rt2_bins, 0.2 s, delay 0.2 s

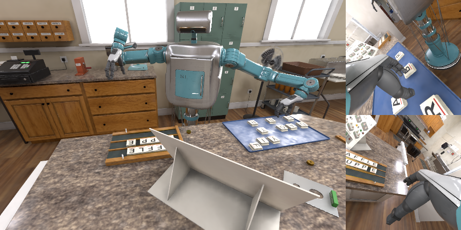R 421 -342 314, 0 0 -100, 100 0 0, 96, tips 15 -12 123, 21 106 124, 4 106 125. L 81 604 57, 2 -2 -100, -49 87 -3, 52, tips 15 -13 125, 21 -80 126, 4 -80 126. Base. Camera 1155 260 542, -82 -30 -48, -34 94 -1

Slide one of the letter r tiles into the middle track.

0 128 128 128 128 128 128 0 128 128 128 128 128 128 128 128 128 118 141 128 128 128 128 118 128 128 128 128 128 128 128 128 128 128 128 128
